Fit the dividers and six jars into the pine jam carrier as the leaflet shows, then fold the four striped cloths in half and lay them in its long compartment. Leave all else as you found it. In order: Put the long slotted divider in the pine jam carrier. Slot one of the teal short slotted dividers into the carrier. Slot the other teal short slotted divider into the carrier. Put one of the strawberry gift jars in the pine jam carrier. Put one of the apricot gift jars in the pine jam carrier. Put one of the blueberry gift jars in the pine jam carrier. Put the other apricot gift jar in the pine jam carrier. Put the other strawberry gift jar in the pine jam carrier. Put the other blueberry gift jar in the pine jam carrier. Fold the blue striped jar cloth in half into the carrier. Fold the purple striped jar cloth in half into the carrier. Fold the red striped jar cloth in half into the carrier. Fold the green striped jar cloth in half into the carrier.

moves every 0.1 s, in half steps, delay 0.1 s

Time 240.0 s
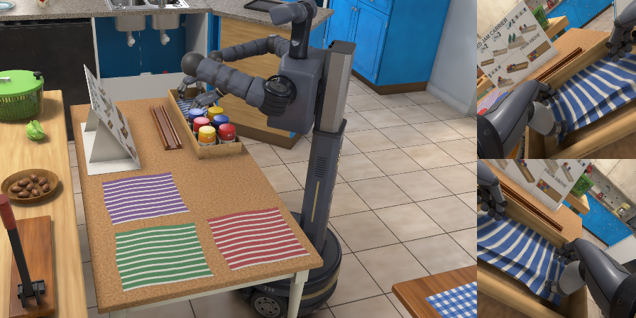C531 R457752793490599487408486463048t515515624i521578625m504579626r487579622l472581610e554698846 L471752751484599504595514529047t515484624i521422625m504421626r487421622l472419610e468672695

R505502503 L506500500e496520498
R505500503 L505500503t501503500
R507500502t499499501 L505502503t501503500
L507502502t501503500
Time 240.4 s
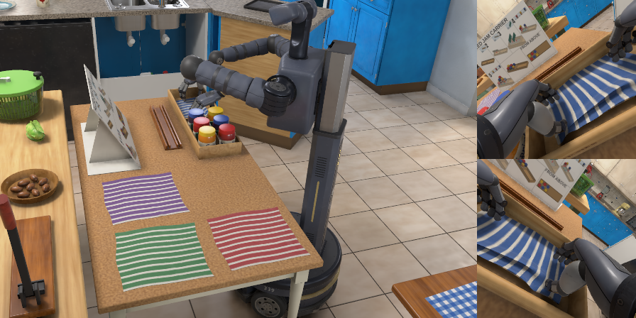C531 R458752794490599487408486464047t516516624i521578625m504579626r487579622l472581610e555698846 L473752752484599504595514529047t515483624i521422625m504421626r487421622l472419610e467675695

R504502502 L507500502
R505502503 L505500503t500504501
R507502502t499497500 L505502503
R507502502 L507502502e500510503
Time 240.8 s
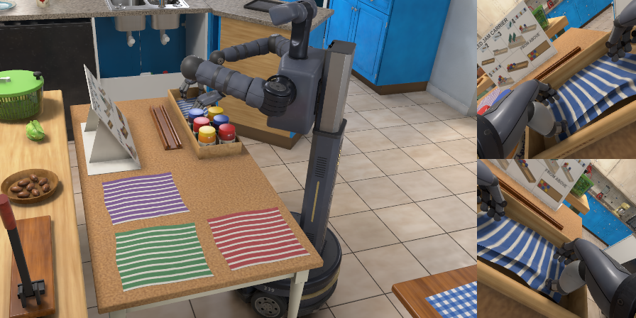C531 R459752794490599487408486464046t515517625i521578625m504579626r487579622l472581610e556698847 L474752752484599504595514529048t516484624i521422625m504421626r487421622l472419610e468675696

R507502502 L507502502e497516500
Lt500504500e498516501
R501502502t500496499 Lt499505500
hold
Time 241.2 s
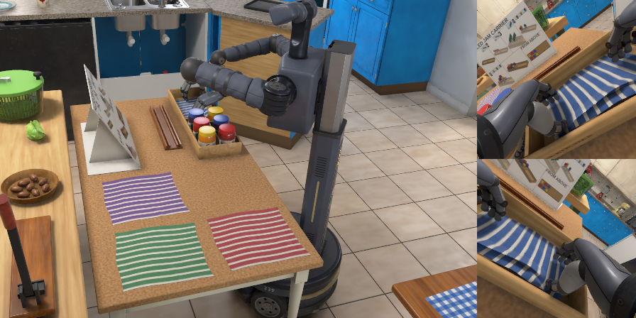C531 R460752794490599487408486463046t514517625i521578625m504579626r487579622l472581610e557698847 L475752752484599505595514529047t515484625i521422625m504421626r487421622l472419610e467677696

hold
hold
R500496500 L500498500
R500490500 L500490500
